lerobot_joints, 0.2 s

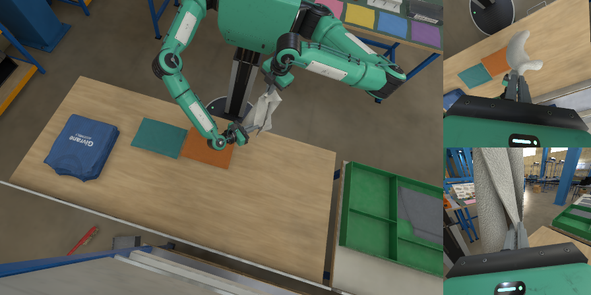R joints 85 5 -123 67 12 73 48, 498 146 1186, -70 71 -11, 69 70 17, 4. L joints 104 41 -79 120 109 -102 -133, 451 145 1402, 0 0 -100, 57 82 0, 4. Torso joints 892. Base. Camera 1034 64 2123, -38 -4 -93, -28 96 8
{"right_j1.pos": 85.1, "right_j2.pos": 4.9, "right_j3.pos": -122.7, "right_j4.pos": 67.0, "right_j5.pos": 12.4, "right_j6.pos": 72.7, "right_j7.pos": 48.1, "right_grip.pos": 3, "left_j1.pos": 104.0, "left_j2.pos": 41.1, "left_j3.pos": -79.2, "left_j4.pos": 119.9, "left_j5.pos": 109.1, "left_j6.pos": -101.6, "left_j7.pos": -133.0, "left_grip.pos": 3, "t1.pos": 891.8, "forward.pos": 0.0, "left.pos": 0.0, "turn_left.pos": 0.0}

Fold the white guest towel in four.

{"right_j1.pos": 85.1, "right_j2.pos": 4.9, "right_j3.pos": -122.7, "right_j4.pos": 67.0, "right_j5.pos": 12.4, "right_j6.pos": 72.7, "right_j7.pos": 48.1, "right_grip.pos": 5, "left_j1.pos": 104.0, "left_j2.pos": 41.1, "left_j3.pos": -79.2, "left_j4.pos": 119.9, "left_j5.pos": 109.1, "left_j6.pos": -101.6, "left_j7.pos": -133.1, "left_grip.pos": 0, "t1.pos": 891.8, "forward.pos": 0.1, "left.pos": -0.1, "turn_left.pos": 0.0}
